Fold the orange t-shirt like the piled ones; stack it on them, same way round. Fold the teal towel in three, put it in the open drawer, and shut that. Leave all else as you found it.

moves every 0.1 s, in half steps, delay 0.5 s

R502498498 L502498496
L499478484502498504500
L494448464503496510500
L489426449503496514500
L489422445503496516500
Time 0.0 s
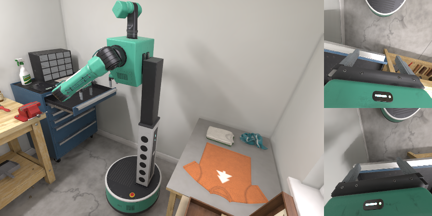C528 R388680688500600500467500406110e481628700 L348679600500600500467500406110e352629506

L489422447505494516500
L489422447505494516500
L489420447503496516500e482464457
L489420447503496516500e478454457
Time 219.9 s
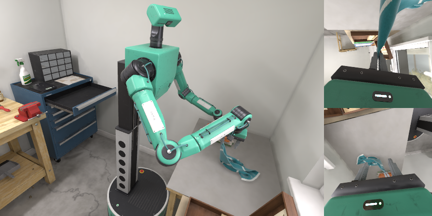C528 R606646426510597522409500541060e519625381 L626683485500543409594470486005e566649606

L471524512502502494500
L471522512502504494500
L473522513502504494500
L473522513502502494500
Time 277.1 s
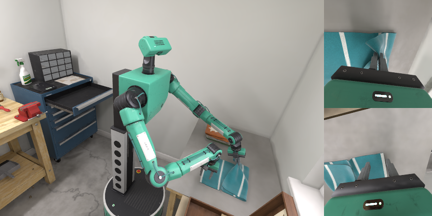C528 R595723439499600500409499541048e512680399 L663721472535592484578462451005e596668561

hold
L494498504500498504500
L490502505502498508500
L488504507503498510500
L486506507505496512500
L485510511505496516500
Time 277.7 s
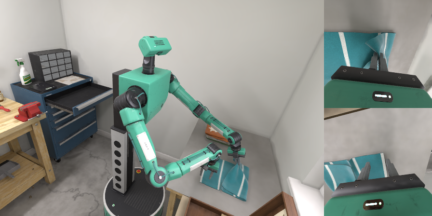C528 R595723439499600500409499541048e512680399 L663721472536592485578462451005e596668561

L483514511505496518500
L483516511507494518500
L483518511507492518500
L485522509507492518500
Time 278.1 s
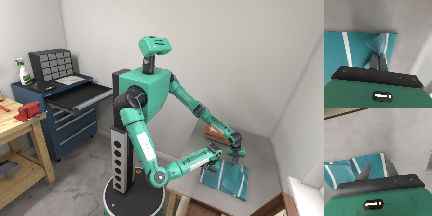C528 R595723439499600500409499541048e512680399 L661722473532594486580465451005e596668561

L488524507507494518500
L494524502507494514500
L500522496505494510500
L507520490504494508500
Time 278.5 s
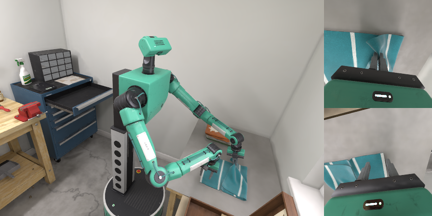C528 R595723439499600500409499541048e512680399 L658725475520598491585478453005e596668558

L511518487502496506500
L507510490502498504500
hold
hold
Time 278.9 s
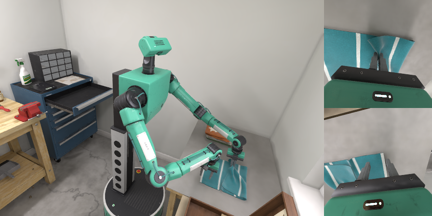C528 R595723439499600500409500541048e512680399 L656731476507600497590492456005e596667552

hold
hold
hold
L498498502500500500540
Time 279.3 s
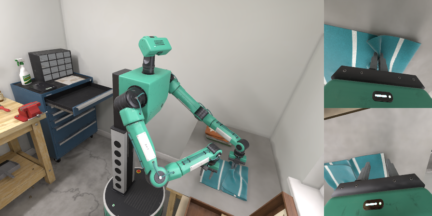C528 R595723439499600500409500541048e512680399 L658735474503600499591497459005e596665544

L498498502500500500540
L498498502500500500540
L498498500500500500519
hold
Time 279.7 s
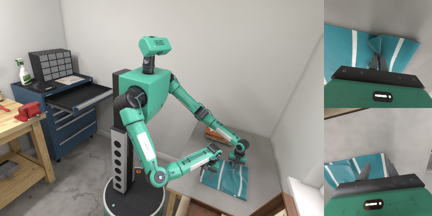C528 R595723439499600500409499541048e512680399 L659735474502600499591497459005e596665544

hold
hold
hold
hold
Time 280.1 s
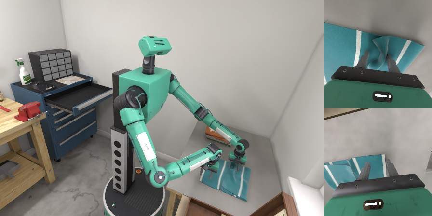C528 R595723439499600500409499541048e512680399 L659735474502600499591497459056e596665544

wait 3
L500494502498500496500
L500492500496500492500
L502490500495500490500
L504488500495500490500
L506488500495500488500
L508490498495500486500
L510490499495500486500
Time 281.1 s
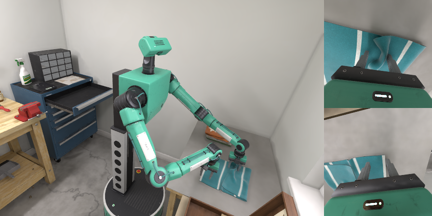C528 R595723439499600500409499541048e512680399 L659735474503600499591497459055e596665544

L512490497493500486500
L516490495491500483500
L520490493493500484500
L525492491495500486500
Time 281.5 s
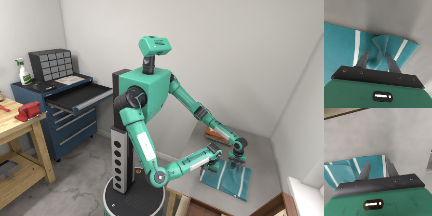C528 R595723439499600500409499541048e512680399 L660733473511599495590487459055e595667549

L525494491495500488500
L525496489495500490500
L527496489496500492500
L527494489498500494500
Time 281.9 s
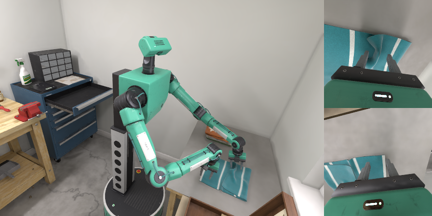C528 R595723439499600500409499541048e512680399 L663731473522597490588475460055e595668553

L523494489498500496500
L512496493
hold
hold
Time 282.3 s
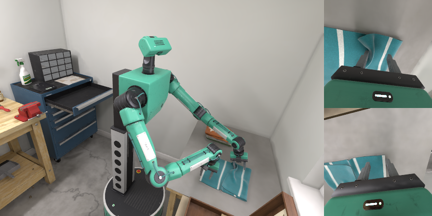C528 R595723439499600500409499541048e512680399 L669730470531594486586466461056e595668552

hold
L492498504
L486498505e502498508
L481498509
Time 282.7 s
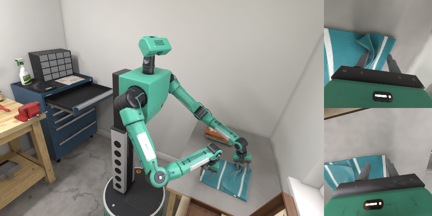C528 R595723439499600500409499541048e512680399 L674730468534593485585463462056e596666548

L479498511500498502500
L477500509502500504500
L480498507502500506500
L479500509504500508500
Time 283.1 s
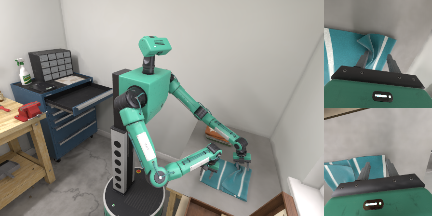C528 R595723439499600500409499541048e512680399 L673730469534593485585463462055e596666549

L479500509504500508500
L482500507504500508500
L484502507504500508500
L486502507504500508500
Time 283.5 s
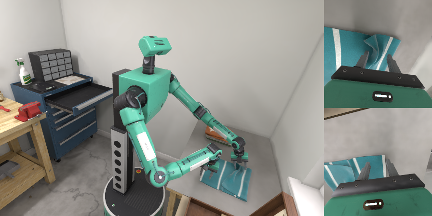C528 R595723439499600500409499541048e512680399 L669730470532594485585465462055e596667553

L488502505504500508500
L490500503504500506500
L492500502504500504500
L496500502
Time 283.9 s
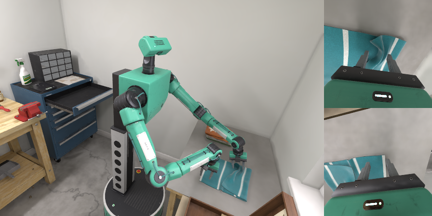C528 R595723439499600500409499541048e512680399 L665731472526596488587471461055e595667554

L498498502500500502500
hold
hold
L500494500498500498500
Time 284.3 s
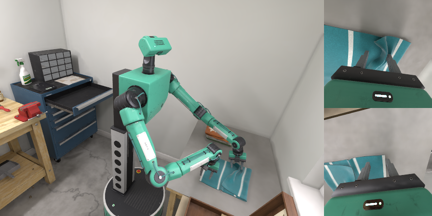C528 R595723439499600500409499541048e512680399 L663732473521597491589477460055e596667553

L500490500498500496500
L502486500498500494500
L502486498498500494500
L504484498496500492500
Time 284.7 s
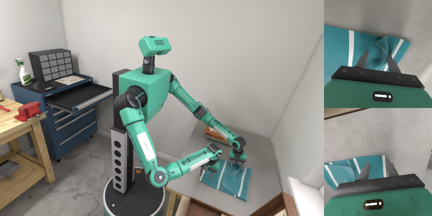C528 R595723439499600500409499541048e512680399 L663732473520598491589478460055e596667552

L506484498496500492500
L510484497496500492500
L512484495496500492500
L512484495496500492500
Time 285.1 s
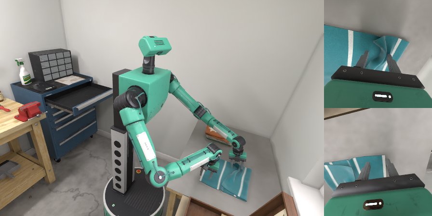C528 R595723439499600500409499541048e512680399 L664730473523597490588475461055e596667553

L514484495497500490500
L520486493497500490500
L527486489495500490500
L527488487494500492500
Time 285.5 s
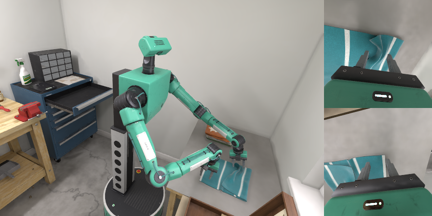C528 R595723439499600500409499541048e512680399 L666727472529595487587469461055e596667555

L525492489496500492500
L521498491498500492500
L516506493498500494500
L512512495498500496500
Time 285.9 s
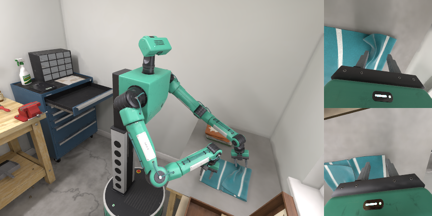C528 R595723439499600500409499541048e512680399 L670724470535592485584462462055e596666555

L508514496
L506514496
L504514498
L502514500
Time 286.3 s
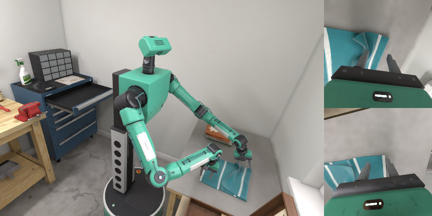C528 R595723439499600500409499541048e512680399 L675724468540590483582456463055e597665552

L500512500
hold
hold
hold
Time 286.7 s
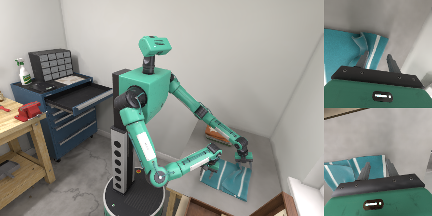C528 R595723439499600500409500541048e512680399 L678727467541589482582455464055e597665549

L496502504498500500500
L492502506
L490502507
L490502507
L488502507502500502500
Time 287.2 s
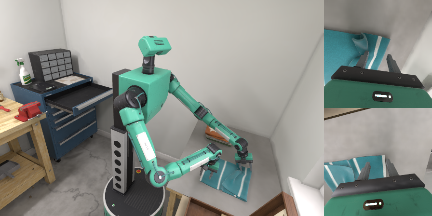C528 R595723439499600500409500541048e512680399 L678729467541589482582455464055e596665548

L484502507
L484502507500500502500
L482500507500500502500
L484500507502500504500
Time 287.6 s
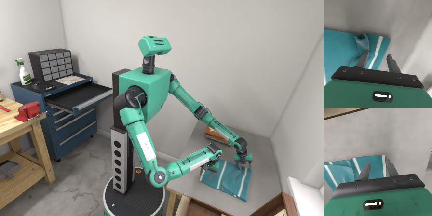C528 R595723439499600500409499541048e512680399 L677729467541589481582455464055e596666549

L484502507
L484502507502500502500
L484502507502500502500
L486502505
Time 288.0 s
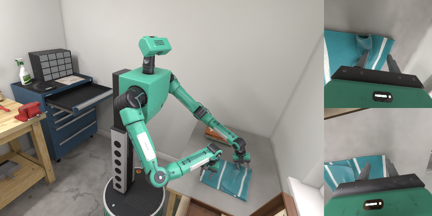C528 R595723439499600500409499541048e512680399 L674730469540590482582456463055e595667552

L488502505500500502500
L490502505
L492502504502500502500
L494500502
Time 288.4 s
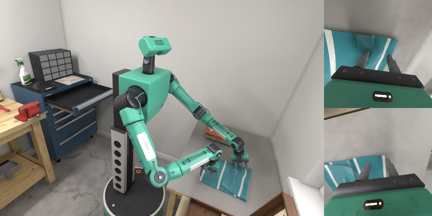C528 R595723439499600500409499541048e512680399 L671731470538591483583458463055e595668554

hold
hold
L492498504500500502500
L486498505
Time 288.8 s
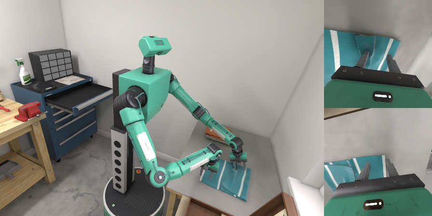C528 R595723439499600500409499541048e512680399 L669731471537592483584460463055e594669555

L484498507500500502500
L486498505502500504500
L490498503
L496498502500500500500
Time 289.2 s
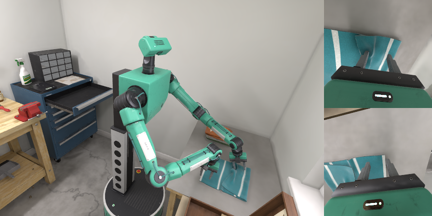C528 R595723439499600500409499541048e512680399 L669732471536592484584461462055e594669555

L498498502
hold
L498494502500500500493
L496478504502500504500
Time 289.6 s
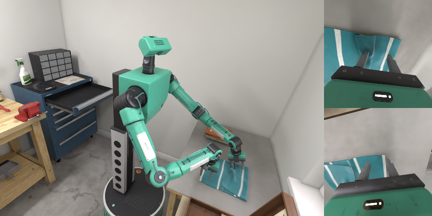C528 R595723439499600500409500541048e512680399 L666731472534593485585463462055e594670557

L492462508504500506500
L487458511504500508500
L481464517505500510500
L468468526505500512500
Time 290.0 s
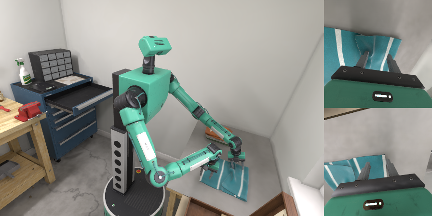C528 R595723439499600500409499541048e512680399 L666731472534593484585463462055e594670557

L454472539505500512500
L439476553505500514500
L431480560507500514500e495502560
L427488560507500516500
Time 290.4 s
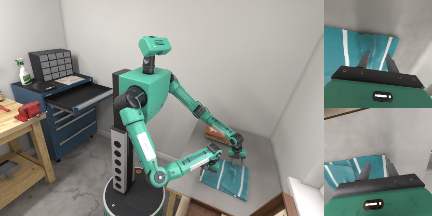C528 R595723439499600500409499541048e512680399 L664725474529595487587468461048e595668559

L427494554507500516500
L429504546507500516500
L436510540507500514500
L442514535505500512500
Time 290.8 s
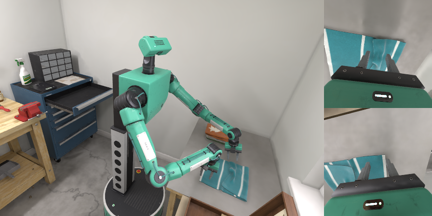C528 R595723439499600500409499541048e512680399 L653719483520598491589478460048e595668567

L450514529505500510500
L455516523505500510500
L461516522503500510500
L475510513502500506500
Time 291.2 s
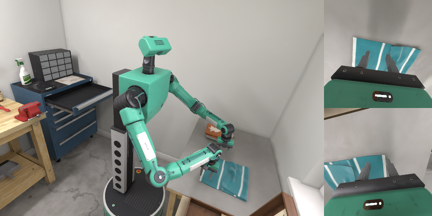C528 R595723439499600500409499541048e512680399 L639719494509599496591490459048e593670579

L490502503
hold
hold
hold
